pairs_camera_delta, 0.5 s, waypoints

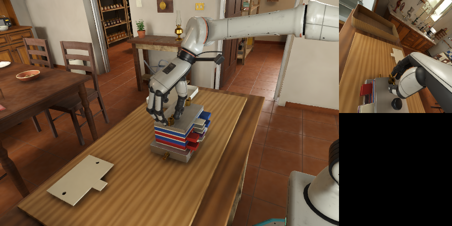R 2 13 741, 4 85 53, -87 29 -39, 29, tips 22 41 177, 34 92 178, 9 91 178, -14 57 94, -30 55 85. Base. Camera 566, -5 -85 -52

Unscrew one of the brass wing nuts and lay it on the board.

position x=+0 y=+1 z=+0 rotation rx=-0.6 ry=+4.1 rz=+2.1 grip=+24 thumb thumb_x=-1 thumb_y=-13 thumb_z=-1 index index_x=+0 index_y=+11 index_z=-1 middle middle_x=+0 middle_y=+11 middle_z=+0 little little_x=+0 little_y=+0 little_z=-1 | base forward=+0 left=+0 turn_left=+0.0
